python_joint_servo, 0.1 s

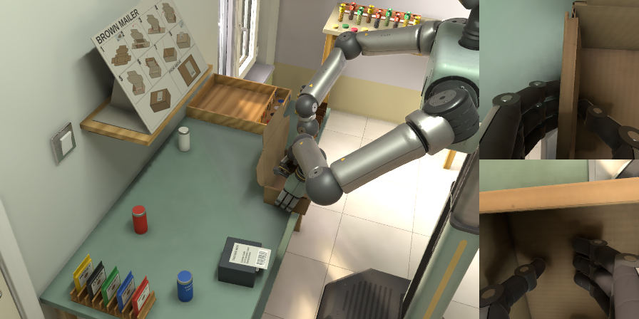R joints 72 14 -112 85 -61 -21 -17, 478 -45 823, 10 0 -99, -99 4 -10, 31, tips 0 -25 145, 23 23 146, 0 23 147, -23 24 147. L joints 53 31 -90 100 -66 -52 -126, 469 119 827, 32 5 -95, -5 -100 -7, 15, tips 0 28 144, 23 -5 145, 0 -4 145, -23 -3 145. Torso joints 863. Base. Camera 242 1343 2023, 24 -74 -63, -94 -34 4
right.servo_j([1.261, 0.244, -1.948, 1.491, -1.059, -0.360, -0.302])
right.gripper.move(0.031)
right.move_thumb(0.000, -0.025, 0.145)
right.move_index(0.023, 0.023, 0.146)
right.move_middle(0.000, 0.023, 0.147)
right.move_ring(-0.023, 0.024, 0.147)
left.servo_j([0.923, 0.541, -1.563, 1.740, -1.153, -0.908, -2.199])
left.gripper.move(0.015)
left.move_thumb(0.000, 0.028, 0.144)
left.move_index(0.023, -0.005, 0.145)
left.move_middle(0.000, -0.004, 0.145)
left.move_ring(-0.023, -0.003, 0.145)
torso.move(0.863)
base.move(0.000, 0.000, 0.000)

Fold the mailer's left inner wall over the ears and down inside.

right.servo_j([1.242, 0.240, -1.962, 1.477, -1.029, -0.385, -0.308])
right.move_thumb(0.000, -0.025, 0.144)
right.move_index(0.023, 0.032, 0.148)
right.move_middle(0.000, 0.023, 0.148)
right.move_ring(-0.023, 0.027, 0.149)
left.servo_j([0.925, 0.542, -1.560, 1.741, -1.157, -0.904, -2.197])
left.gripper.move(0.000)
left.move_thumb(0.000, 0.009, 0.138)
left.move_index(0.023, 0.006, 0.141)
left.move_middle(0.000, 0.007, 0.140)
left.move_ring(-0.023, 0.007, 0.141)
torso.move(0.862)
